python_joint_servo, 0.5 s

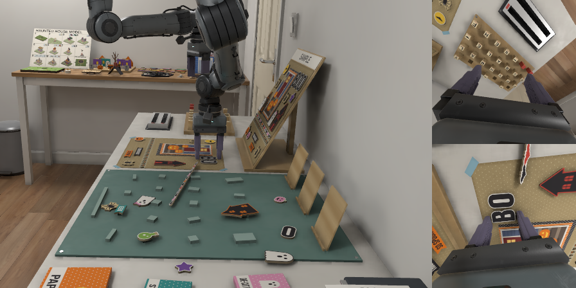R joints 12 29 -63 86 -45 -57 39, 255 -126 814, 0 0 -100, -91 41 0, 55. L joints 0 0 2 101 0 -101 -2, 430 259 993, 0 0 -100, 0 100 0, 94. Torso joints 739. Base. Camera -387 -1173 1214, 52 81 -29, 85 -53 4
right.servo_j([0.202, 0.503, -1.108, 1.509, -0.794, -0.993, 0.687])
right.gripper.move(0.055)
left.servo_j([-0.004, -0.001, 0.034, 1.767, -0.002, -1.764, -0.032])
left.gripper.move(0.094)
torso.move(0.739)
base.move(0.000, 0.000, 0.000)

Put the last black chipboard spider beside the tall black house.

right.servo_j([0.183, 0.530, -1.081, 1.581, -0.854, -1.023, 0.720])
right.gripper.move(0.052)
